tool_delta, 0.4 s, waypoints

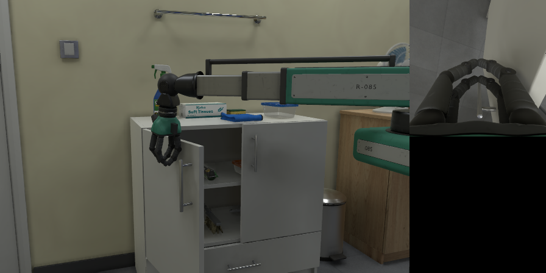R -132 262 1117, -9 99 11, 78 1 62, 0, tips 18 -6 147, 18 6 147, -18 6 146, -18 -6 146. Camera 1048, 0 16 99, 100 0 0

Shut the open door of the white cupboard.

R490585497497502512500t500503498i500494497m500496498r500504498
